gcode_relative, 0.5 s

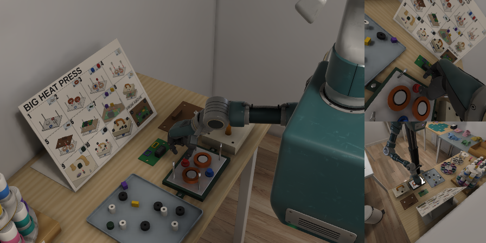R 477 -287 56, 0 -1 -100, 100 -4 0, 14, tips 15 27 124, 15 67 125, 7 44 65, -10 40 59, -22 42 54. Base. Camera 27 541 1024, 35 -66 -66, -88 -47 -1

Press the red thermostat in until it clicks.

G91 G1 X3.7 Y-0.1 Z-13.2 A0.0 B0.0 C0.0 S15.9
M100 (thumb) -0.2 -2.0 1.0
M100 (index) 0.0 1.3 0.1
M100 (middle) 0.0 0.5 2.8
M100 (ring) 0.1 -0.3 1.4
M100 (little) 0.5 -1.2 4.1
